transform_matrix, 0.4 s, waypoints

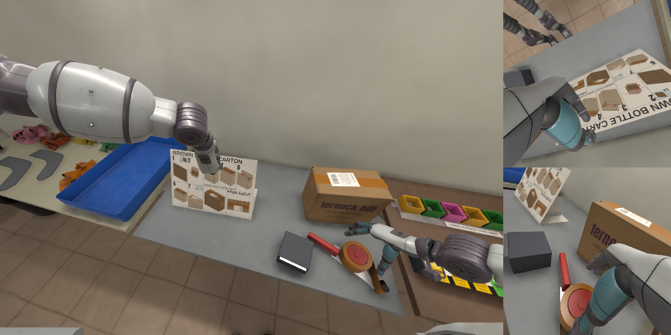R 345 -417 876, -8 21 -97, 94 35 0, 119, tips 21 -14 152, 34 130 154, 9 130 155. L 626 142 1092, 85 -10 -52, 53 7 84, 8, tips 21 -38 153, 23 -78 155, 9 -55 93. Base. Head 0 46. Camera 131 1 1533, 70 0 -72, 0 -100 0
right matrix: -0.338 0.938 -0.078 0.345 0.914 0.347 0.209 -0.417 0.223 -0.001 -0.975 0.876; gripper: 0.119; thumb: 0.021 -0.014 0.152; index: 0.034 0.130 0.154; middle: 0.009 0.130 0.155
left matrix: 0.052 0.531 0.846 0.626 0.992 0.071 -0.105 0.142 -0.115 0.844 -0.523 1.092; gripper: 0.008; thumb: 0.021 -0.038 0.153; index: 0.023 -0.078 0.155; middle: 0.009 -0.055 0.093
base: 0.000 0.000 0.000
head: 0.001 0.799

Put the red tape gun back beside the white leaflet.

right matrix: -0.330 0.941 -0.076 0.354 0.917 0.339 0.210 -0.419 0.223 -0.001 -0.975 0.820; thumb: 0.021 -0.013 0.153; middle: 0.009 0.131 0.155
left matrix: 0.052 0.532 0.845 0.626 0.992 0.070 -0.105 0.141 -0.115 0.844 -0.524 1.092
head: 0.004 0.800
